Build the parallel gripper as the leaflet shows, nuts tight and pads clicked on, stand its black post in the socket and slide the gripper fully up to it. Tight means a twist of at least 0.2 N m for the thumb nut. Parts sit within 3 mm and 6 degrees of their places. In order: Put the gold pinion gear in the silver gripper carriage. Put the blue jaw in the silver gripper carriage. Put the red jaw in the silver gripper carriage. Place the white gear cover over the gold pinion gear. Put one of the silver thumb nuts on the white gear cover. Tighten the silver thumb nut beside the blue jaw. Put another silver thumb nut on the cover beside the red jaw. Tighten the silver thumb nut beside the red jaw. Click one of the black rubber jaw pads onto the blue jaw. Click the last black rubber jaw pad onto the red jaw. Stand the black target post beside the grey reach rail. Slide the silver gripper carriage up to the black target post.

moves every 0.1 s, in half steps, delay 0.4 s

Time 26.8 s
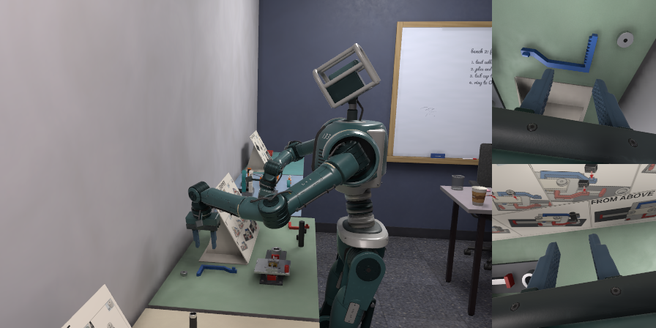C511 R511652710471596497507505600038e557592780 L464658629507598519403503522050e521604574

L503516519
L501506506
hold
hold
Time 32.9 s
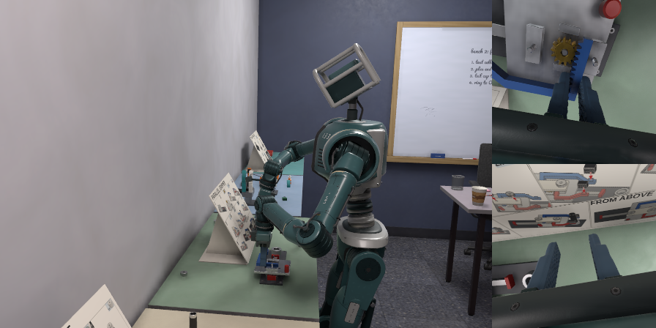C511 R510652710471596497508505600038e557592780 L516668623499600499486499401013e549619556

hold
hold
hold
R516498528496516497496 L500480500
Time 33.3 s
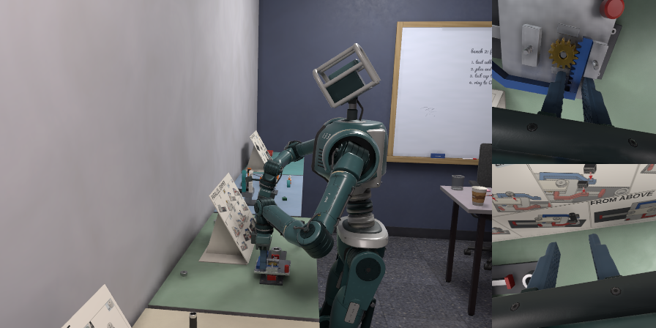C511 R510652710471596497508505600038e557592780 L516671623499600499486499401022e550619556

R533496557492536493500 L496456497
R543494579489550492500 L481430489501496511500
R547494586489556492500 L464412476503492519500
R547494591493558495500 L451406464503490523500
R548494592496560497500 L445408460504488522500
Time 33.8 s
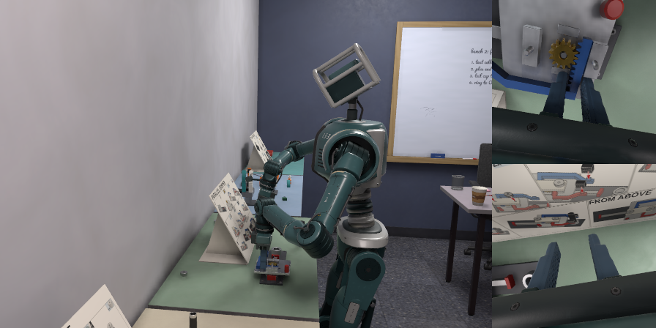C511 R511652712472596498512506599034e559592782 L516669622499600499486499401019e549619556

R549494594498560501500 L439410458504488522500
R549494594498558501500 L439410457503488521500
R552498593494560496500 L440410456500488513500
R558504585488560490500 L445414456498488505500e475446486
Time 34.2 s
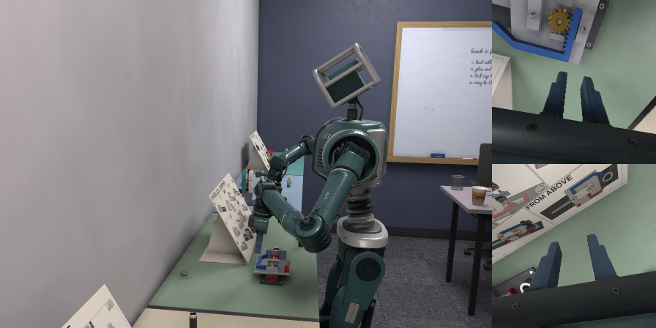C511 R521650730476597501549511587034e577586791 L509652618487599500491499400019e547612551

R565514577484560486500 L444412454498488501500e471432485
R571526563483560484500 L444412454498488501500e472424485
R571548527485558483500 L445412456499490503500e479436488
R565566497487556482500 L443412457501488506500e483442493
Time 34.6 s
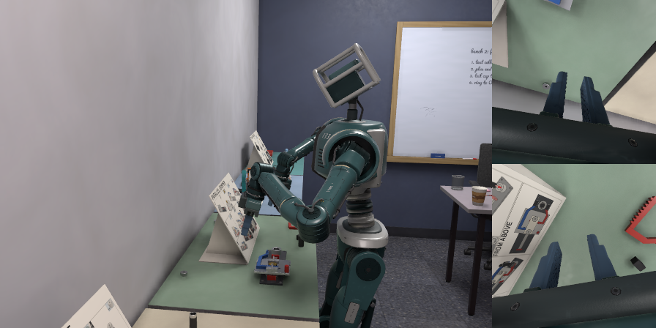C511 R533650752480598508584513553034e600571795 L495631608473596500501501400019e544600545

R546570484490548485500 L450426462502490508500e490454494
R527560491495536489500 L461442470502492508500e492466497
R512536497499520494500 L478466482
R504512498
